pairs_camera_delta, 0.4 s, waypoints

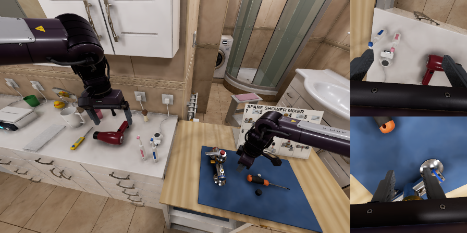R 319 237 624, 0 75 66, -63 51 -58, 44. L -227 17 476, 0 75 66, -100 0 0, 110. Base. Camera 730, 0 -75 -66

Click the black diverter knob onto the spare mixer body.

R: position x=+81 y=+88 z=-13 rotation rx=-0.1 ry=+21.1 rz=+19.0 | L: position x=+0 y=+0 z=+0 | base forward=+0 left=+0 turn_left=+0.0
